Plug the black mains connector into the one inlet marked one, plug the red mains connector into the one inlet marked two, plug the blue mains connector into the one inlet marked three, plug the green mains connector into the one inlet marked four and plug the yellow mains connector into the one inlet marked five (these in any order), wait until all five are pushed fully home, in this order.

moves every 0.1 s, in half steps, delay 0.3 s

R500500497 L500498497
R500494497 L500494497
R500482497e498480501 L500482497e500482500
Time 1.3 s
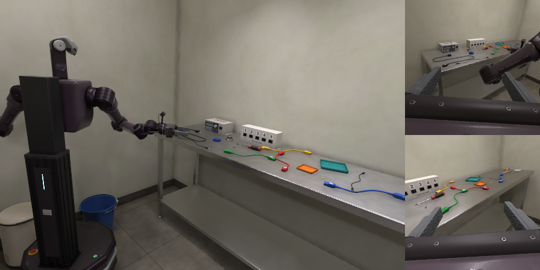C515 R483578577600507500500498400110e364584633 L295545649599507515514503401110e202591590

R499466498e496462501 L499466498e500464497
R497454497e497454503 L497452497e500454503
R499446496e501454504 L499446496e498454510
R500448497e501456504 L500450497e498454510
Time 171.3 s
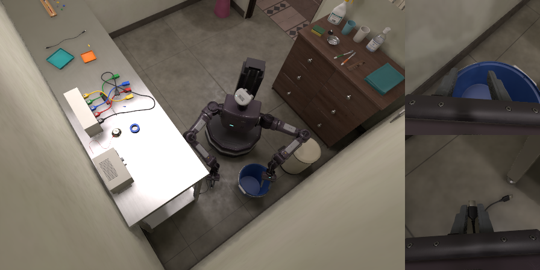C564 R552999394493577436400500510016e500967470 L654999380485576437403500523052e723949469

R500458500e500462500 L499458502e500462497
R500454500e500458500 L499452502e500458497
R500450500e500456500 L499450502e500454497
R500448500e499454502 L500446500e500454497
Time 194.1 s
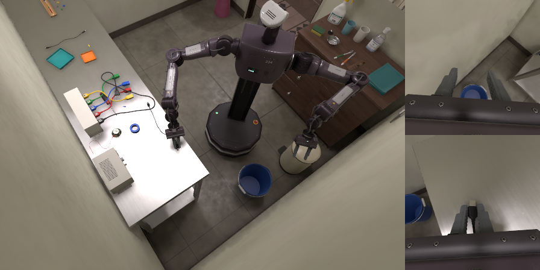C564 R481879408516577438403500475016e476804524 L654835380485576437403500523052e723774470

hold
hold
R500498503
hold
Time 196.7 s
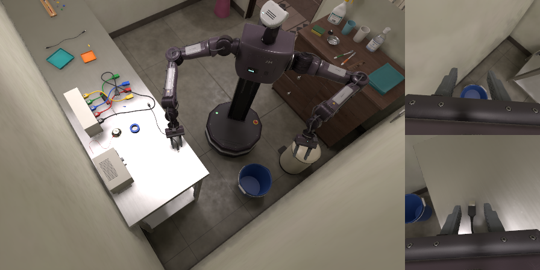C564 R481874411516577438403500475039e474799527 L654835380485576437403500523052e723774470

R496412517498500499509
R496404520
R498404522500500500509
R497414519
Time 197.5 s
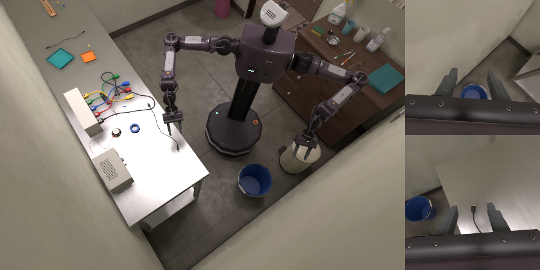C564 R479840418516576437403500476051e472783536 L654835380485576437403500523052e723774470

hold
R500498503
hold
hold
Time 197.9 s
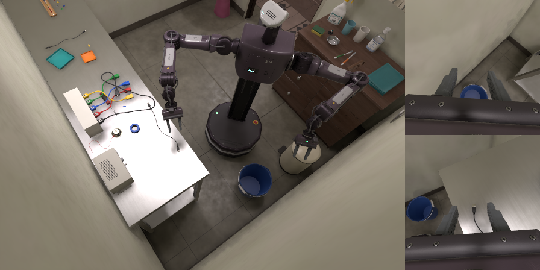C564 R479835418516577438403500475051e472782537 L654835380485576437403500523052e723774470

hold
hold
hold
hold
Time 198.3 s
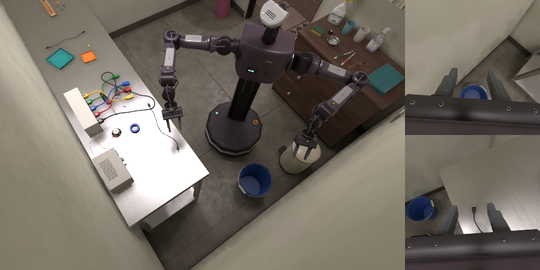C564 R479835418516577438403500475051e472782537 L654835380485576437403500523052e723774470

hold
hold
hold
hold
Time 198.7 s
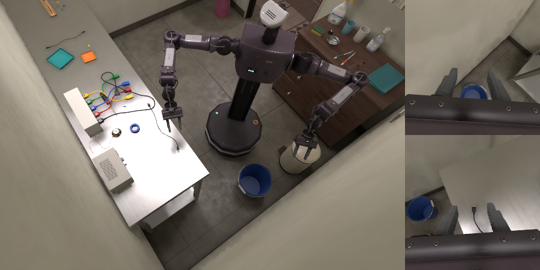C564 R479835418516577438403500475051e472782537 L654835380485576437403500523052e723774470

hold
hold
hold
hold
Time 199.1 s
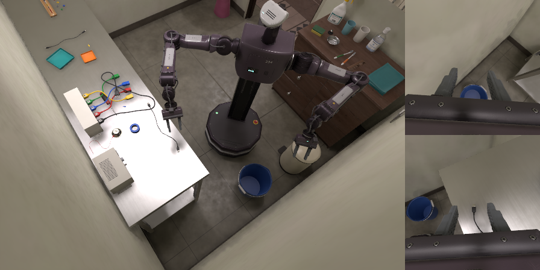C564 R479835418516577438403500475051e472782537 L654835380485576437403500523052e723774470

hold
hold
hold
hold
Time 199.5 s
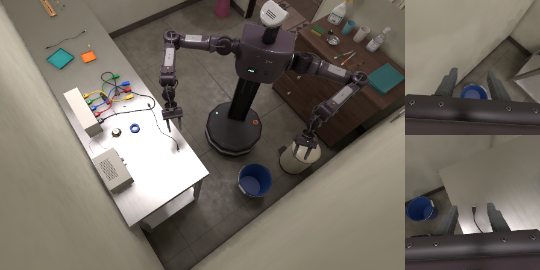C564 R479835418516577438403500475051e472782537 L654835380485576437403500523052e723774470

done
